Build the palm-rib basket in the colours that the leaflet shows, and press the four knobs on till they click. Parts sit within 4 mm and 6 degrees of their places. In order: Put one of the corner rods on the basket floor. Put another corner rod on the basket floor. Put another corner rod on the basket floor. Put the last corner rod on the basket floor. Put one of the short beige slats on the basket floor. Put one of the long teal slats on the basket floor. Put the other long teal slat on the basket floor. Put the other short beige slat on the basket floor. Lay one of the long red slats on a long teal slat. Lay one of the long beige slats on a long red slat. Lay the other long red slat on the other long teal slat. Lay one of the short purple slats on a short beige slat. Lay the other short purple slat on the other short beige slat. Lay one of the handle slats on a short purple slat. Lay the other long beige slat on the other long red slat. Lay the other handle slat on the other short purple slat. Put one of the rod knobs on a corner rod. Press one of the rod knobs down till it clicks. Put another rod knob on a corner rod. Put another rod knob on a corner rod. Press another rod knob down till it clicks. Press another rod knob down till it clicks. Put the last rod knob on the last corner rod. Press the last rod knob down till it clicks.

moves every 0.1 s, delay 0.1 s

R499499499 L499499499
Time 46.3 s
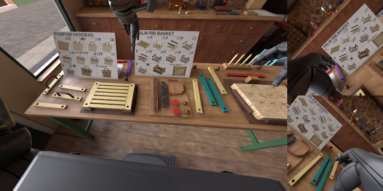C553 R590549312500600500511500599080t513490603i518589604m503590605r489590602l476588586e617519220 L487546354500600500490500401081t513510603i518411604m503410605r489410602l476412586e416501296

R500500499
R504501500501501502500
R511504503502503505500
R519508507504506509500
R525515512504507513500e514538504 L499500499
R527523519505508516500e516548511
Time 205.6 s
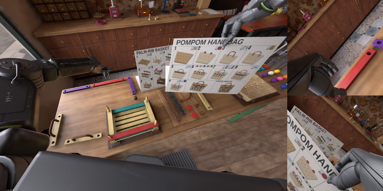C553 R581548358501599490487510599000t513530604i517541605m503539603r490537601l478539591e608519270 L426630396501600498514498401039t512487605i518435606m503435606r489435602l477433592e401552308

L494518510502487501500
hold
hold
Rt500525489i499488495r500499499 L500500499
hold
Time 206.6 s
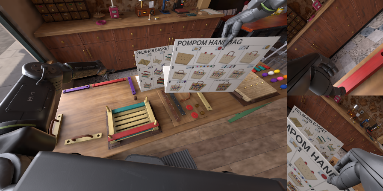C553 R581548358501599490487510599000t512530604i515541605m503539603r490538601l478539591e608519270 L424639400500600500529500404031t513481604i518438605m503437605r489437602l477435592e411560313

Ri501488495 L500522498t500503501i500500501m500500501
Ri502486494r500499500 L500522498
L500517498i500499500
Ri499488494m501491494 L500511498t500502500
Rt500525488i500489495r501498499 L500506498
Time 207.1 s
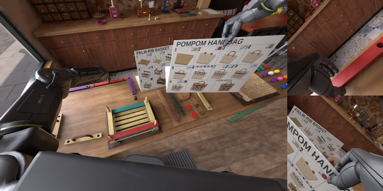C553 R581548358501599490487510599000t513530604i517541605m503539603r490537602l478539591e608519270 L424647400500600500529500404033t513483605i518438605m503437606r489437602l477435592e414565314

Lm500500499
Ri497491496m501491494r501497498
Rt500524489i499489495
Ri500487494
Ri501485493r500499499
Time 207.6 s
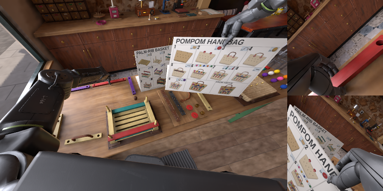C553 R581548358501599490487510599000t513531604i514543605m503539603r491535600l478539591e608519270 L424648400500600500529500404034t513484605i518438605m503437605r489437602l477435592e414566314

Rt499523489i502484493r499501500
Ri499485493
Ri499487494m501491494 L499498498
Rr501497499
hold
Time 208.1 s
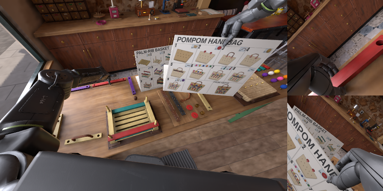C553 R581548358501599490487510599000t513531604i517542605m504539603r489537601l478539591e608519270 L424648400500600500529500404034t513484605i518438605m503437605r489437602l477435592e414566314

hold
Lt500497500i500502500m500502500r500503500l500503500
Lt500495500i500508500m500508500r500505500l500508500
Lt500495500i500510500m500510500r500505500
Lt500495500i500505500m500504500r500505500
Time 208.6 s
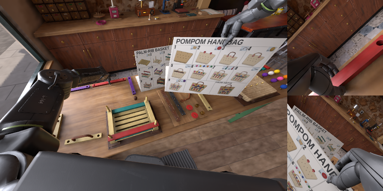C553 R581548358501599490487510599000t513531604i517542605m504539603r490537601l478539591e608519270 L424648400500600500529500404025t513480605i518443605m503443605r489441602l477441592e414566314

Lt500499500i500502500m500502500r500506500l500505500
Rt499523490i499488495r501496498 Lt500494499m501499500r500507500l500505500
Lt501490498i500504499m501501500
Lt501487496i499505498m500502499r500502499
Lt501487497r500503499
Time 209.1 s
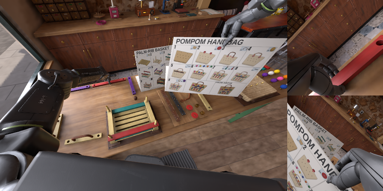C553 R581548358501599490487510599000t513531604i517543606m504539603r490535601l478539591e608519270 L424648400500600500529500404022t513479605i518445605m504444605r489445603l477447592e414566314

Lt501487497i499507498m500504499l500502500
Lt500488497
L500499497r501503499l500501500
hold
hold
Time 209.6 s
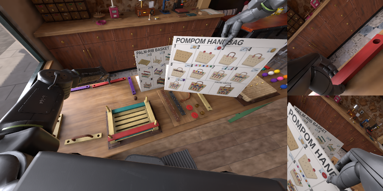C553 R581548358501599490487510599000t513531604i517543606m504539603r490535601l478539591e608519270 L424648400500600500529500404022t513479604i517444605m503445605r489446602l477449592e414566314

hold
L500489498
L501478497
L506465490500501500500
L513458479t499488497r500502499
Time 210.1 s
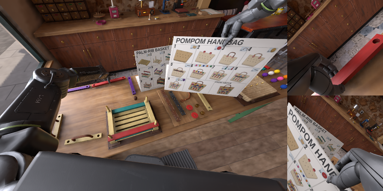C553 R581548358501599490487510599000t513531604i517543606m504539603r490535601l478539591e608519269 L424643399500600500528500404022t514479604i517444605m503445605r490446602l477449592e411562313

Rt498523489m500491494r501496498 L524455464
L534457451500501500500
L542462442
L545466437499502500500
L546468436499502500500
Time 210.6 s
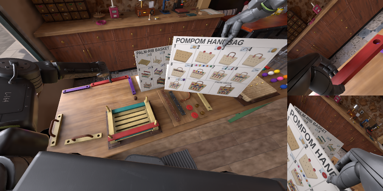C553 R581548358501599490487510599000t513531604i517543606m504539603r490535601l478539591e608519270 L438627381499600501527501404022t513479604i517444605m503445605r489446602l477449592e398550306

L546468435
L546469435499502499500t498488497i501507498e497482496
L546469435e505478501
L547469435499502500500e512475506
L546470435499502500500e523465510
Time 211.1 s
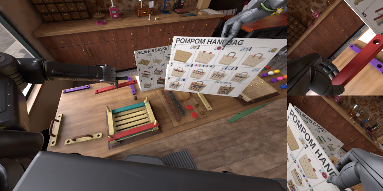C553 R581548358501599490487510599000t513531604i517543606m504539603r490535601l478539591e608519270 L456614356500600501525501403022t512479604i518445605m504445605r489446602l477449592e397542304

Rt497523490i499487494m500492495r501496497 L544473437e534456513
L540479442498502500500e543451513
L530491455e542458511
L520502468e537470509
Ri499488495r502495497 L510506482t501487497r500501500
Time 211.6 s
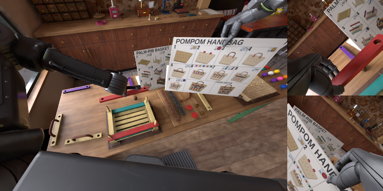C553 R581549358501599490487510599000t513531604i518542605m504539603r490535600l478539591e607519270 L471607335500600501523501403022t512479604i518445605m504445605r489446602l477449592e410526309

hold
hold
Rt497525488i495493497
Ri495496498
hold
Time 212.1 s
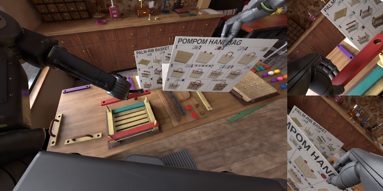C553 R581548358501599490487510599000t513530605i520542605m504539603r490536601l478539591e608519270 L472608333500600500523500403022t512479604i518445605m504445605r489445602l477449592e414524310

Rt498524489i497490496r502493495
Ri497486494
Rt497522490i497483493r501497498 L499500500t502487497i499507499r500502499
hold
Rt496525489i494490496m500494497r500498498
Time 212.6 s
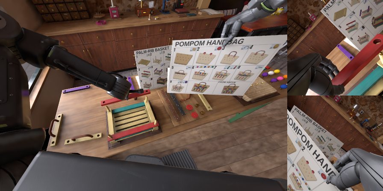C553 R581548358501599490487510599000t514529605i521541605m504538603r491535600l478539591e608519270 L472608333500600500523500403022t512479604i518444605m504445605r489445602l477449592e414524310

hold
Rm500493496r501494496
Ri499490496r503493496
hold
Ri499488495r500498498 L499502498
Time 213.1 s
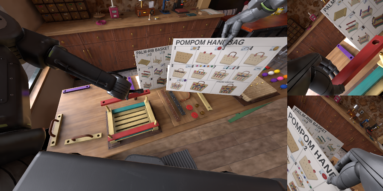C553 R581548358501599490487510599000t513529605i520542606m504537603r491533599l478539591e608519270 L472608333500600500523500403022t513479604i518444606m504445605r489446602l477449592e414524310

L500507498500501501500
Rt498526488i496490496r501496498 L500511498
Ri495494497m500494496r503493496 L500512498
L500512498500501500500
Rt500527488r501494496 L499512498
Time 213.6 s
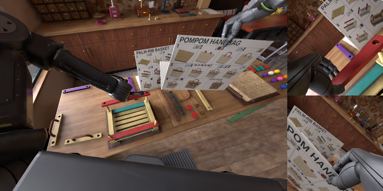C553 R581548358501599490487510599000t512529605i519540605m504538603r490535600l478539591e608519270 L473612333499600499522500402022t513479604i518444606m504445605r489446602l477449592e415526311

Ri498492496r502493496 L499513499
Ri498490496r501496497 L499512499
Rr500500499 L499510499
Li500508497r501500500
Rr499501499
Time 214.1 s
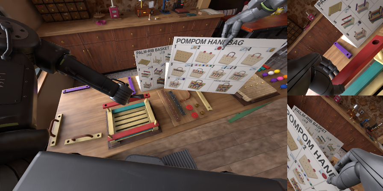C553 R581548358501599490487510599000t512529605i519541605m504538603r492535599l478539591e608519270 L473617333499600499521500402022t513479604i518444606m504445605r489446602l477449592e416530313

hold
Rm501492495r500497498
hold
L499502499
L499512499e506506504
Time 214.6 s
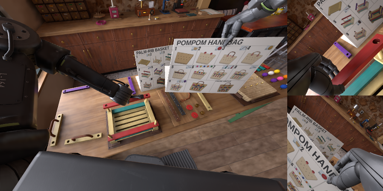C553 R581548358501599490487510599000t512530605i519541605m503538603r491536599l478539591e608519270 L473617333499600500521500402022t513479604i518444605m504445605r490445602l477449592e416530313

L499524500
L499532499
Rt501525488m502491494 L499534500
L499528499
L499519499
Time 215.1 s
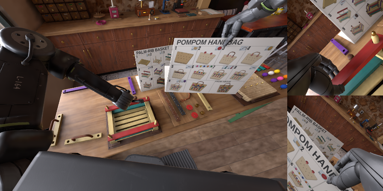C553 R581548358501599490487510599000t512530604i519541605m503538603r491537599l478539591e608519270 L472629333499600499521499402022t513479604i518444605m504445605r490445602l477449592e419538316

hold
hold
hold
hold
Lt501494499i500504499m500502499
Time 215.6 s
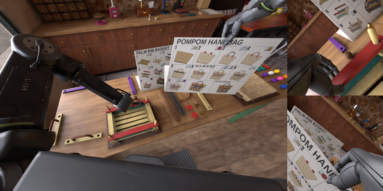C553 R581548358501599490487510599000t512530604i519541605m503538603r491537599l478539591e608519270 L473631333499600499521500402022t513479604i518444605m504445605r490445602l477449592e419540316

Lt501500500i500501500m500501500
L499498499t500501500i500499500m500499500r500499500l500499500
L499496499t500501500i500498500m500498500r500498500l500498500e503494500
L499487499t500501500i500497500m500497500r500497500l500497500e500489498
L498477500501502500500t500502500i500497500m500497500r500496500l500496500e494482494
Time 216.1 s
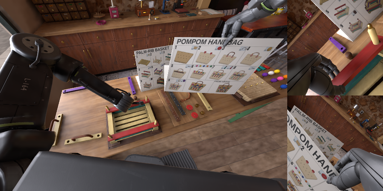C553 R581548358501599490487510599000t512530604i519541605m503538603r491537599l478539591e608519270 L473630333499600500521500402026t513481605i518442605m504443605r490444602l477447592e419539316

Rt502525489i498489495 L490466506500509500500t500506500i500494500m500492500r500492500l500491500e476475485
L479461514500519500500l500489500e451479472
L465464525500529500500i499496500m500495500l500489500e426493457
L455472534500536499500t500501500r499498500e417509446
Rt501526488i495488494 L455479543500540499500e430518449
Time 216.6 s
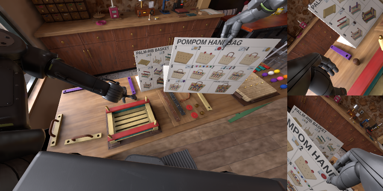C553 R581549358501599490487510599000t513530604i521541605m503538603r491537599l478539591e608519270 L464617340499600499494499400038t513486605i518436605m503435605r490436602l477434592e399533304

L463482549501542499500e454516462
L478484554501543499500e479514483
L492487558502543499500e501512504
L504497560502542498500e516523521
L510511557502541498500e526536531
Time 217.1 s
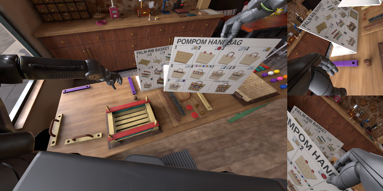C553 R581548358501599490487510599000t513530604i520541605m503538603r491537599l478539591e608519270 L455612359498600498443497418038t513486605i517436605m503435605r489435602l477433592e388538296

L511531545502540497500e529548531
L509547530501537497500
L507550515501529497500
L505542505501520498500
Ri496487493m501491493r500498499 L503526500501511499500
